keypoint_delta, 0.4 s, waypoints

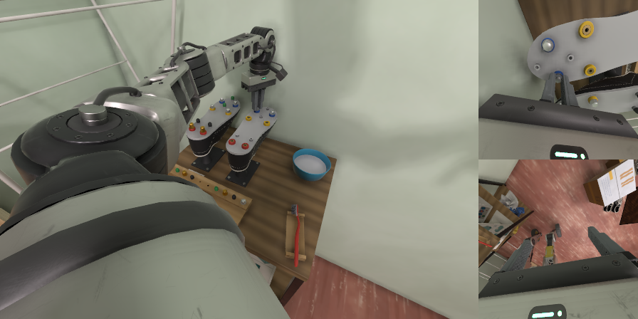R 431 268 -131, 0 100 0, 53 0 -85, 110. L 65 353 646, 0 100 0, -84 0 -55, 12. Base. Head 58 44. Camera 531, 0 70 72, 100 0 0

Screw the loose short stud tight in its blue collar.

R500500500 L500500500482500503518500497 B500500500
